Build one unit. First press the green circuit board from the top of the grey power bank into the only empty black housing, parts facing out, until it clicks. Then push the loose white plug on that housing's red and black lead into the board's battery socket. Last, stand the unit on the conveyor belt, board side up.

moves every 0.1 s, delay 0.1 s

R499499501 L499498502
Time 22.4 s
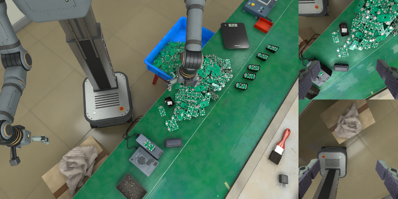C568 R378719289500600500401500484106e364678367 L540710352500600500599500516106e538628430

R499501501 L499500502e499505500
R499507501e501507499 L499506502e499510500
R499515501e500515499 L499515502e500518500
R499524501e500522499 L499523502e498530501
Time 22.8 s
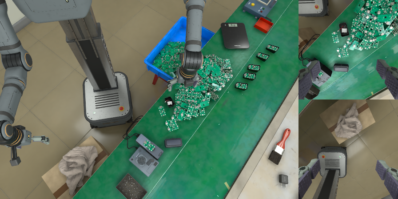C568 R378721289500600500401500484106e364679367 L540711352500600500599500516106e538629430

R499532501e500526500 L499531502e495544503
R499533501e500527500 L499531502e495545503
R499530501e500527500 L498529502e497539502
R499527501e500527499 L498527502e498534501
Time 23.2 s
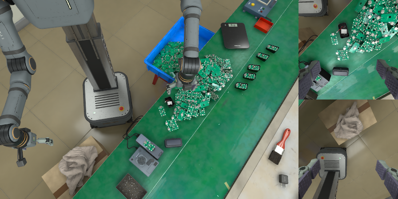C568 R378731289500600500401500484106e364687368 L540721352500600500599500517106e537640430

R499527501e500527499 L498526502e499532500
R499526501e500527499 L499525502e499530500
R499526501e500526499 L499524501e500528500
R499524501e500526498 L499524502e500526500
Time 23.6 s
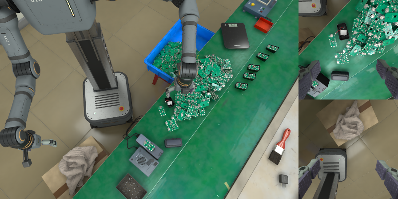C568 R378740289500600500401500484106e364696368 L540730352500600500599500516106e537650431

R499521501e500526498 L499520502e503517498
R499514501e500520497 L499513502e504507497
hold
hold
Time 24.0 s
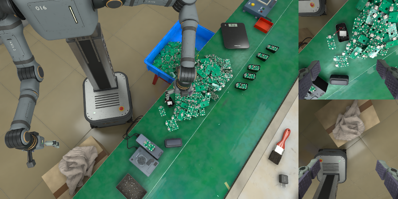C568 R378747289500600500401500484106e364705368 L540737352500600500599500516106e538655430

hold
hold
L504501497498502499460
L509505490496504497460
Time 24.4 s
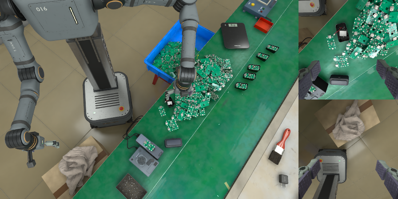C568 R378747289500600500401500484106e364706367 L540737352500600500599500516106e538655430

L514510481494508495460
R499499500 L515516473493510494500
L508522462493514493460
L497526453494517493460
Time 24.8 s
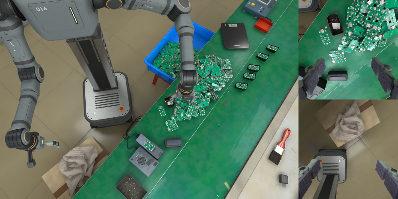C568 R378747289500600500401500484106e364706367 L545741346504600494600497508085e534669430

L479527443496520494460
L462524437499523494460
L445518432501525495460
L433510431503527496461
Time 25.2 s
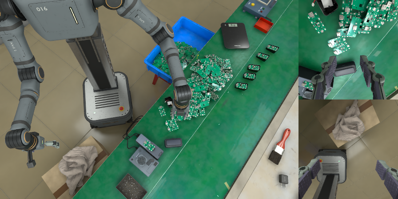C568 R378747288500600500401500484106e364706367 L539750327507599489599491485043e517694416

L425502433504527497500
L422496437504528497500
L424493445504526497500
L431493454503524497500
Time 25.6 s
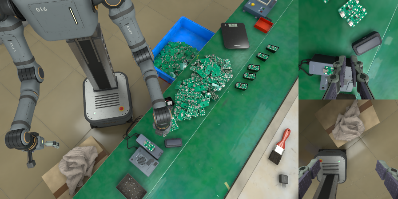C568 R378747288500600500401500484106e364706367 L515752305507599491589490456010e494703392

L446499467502518498500
L463505479501513498500
L480506489
L491504496
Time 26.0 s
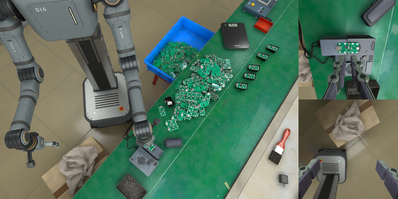C568 R377747288500600500401500484106e364706367 L498752294508599493578489439010e479701379

L497501500500501500500
hold
hold
hold
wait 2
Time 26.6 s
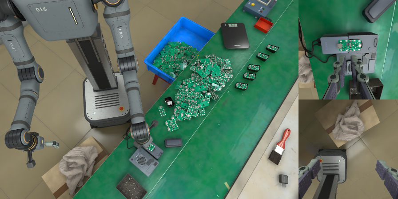C568 R377747288500600500401500484106e364706367 L497753294508599493577489437010e477701378

L501498502
hold
hold
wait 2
L504508503
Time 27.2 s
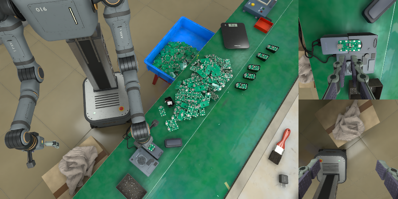C568 R377747288500600500401500484106e364706367 L497753294508599493577489437010e477701378

L509517504
L512525505500501500500
L511527505
L508524504
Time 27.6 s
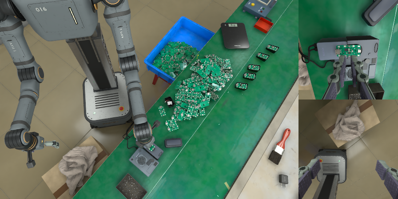C568 R377747288500600500401500484106e364706367 L500758295508599493577489437010e478701378

L504518503
L501510502
hold
L499501501
